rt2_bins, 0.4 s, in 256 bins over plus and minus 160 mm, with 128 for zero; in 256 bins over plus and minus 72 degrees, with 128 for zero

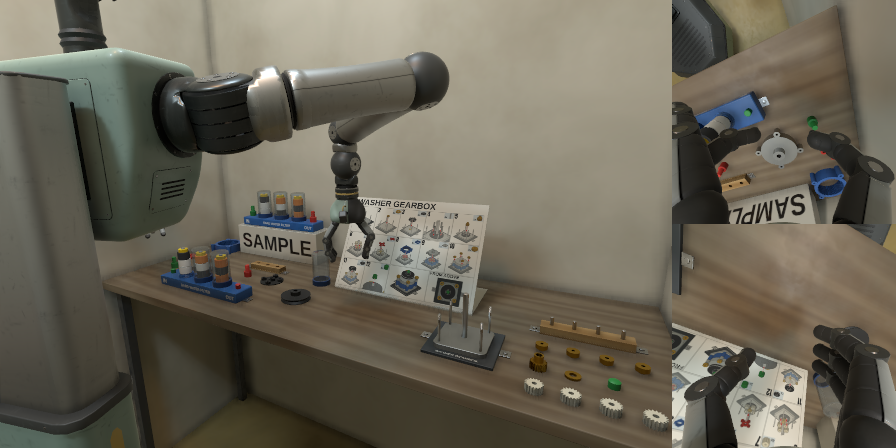R 459 -323 984, 0 -1 -100, -20 98 -1, 66, tips 0 -43 145, 23 41 146, 0 42 146, -23 41 146. L 580 404 987, 0 0 -100, 67 74 0, 48, tips 0 34 129, 23 -101 131, 0 -32 131, -23 -100 131. Base. Camera -490 -567 1291, 94 27 -22, 27 -96 -3

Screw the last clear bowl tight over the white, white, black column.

0 129 126 127 128 128 128 121 128 128 128 128 128 128 128 128 128 128 128 128 129 126 129 128 128 128 157 128 128 128 128 128 128 128 128 128 128 128 128 176 99 117
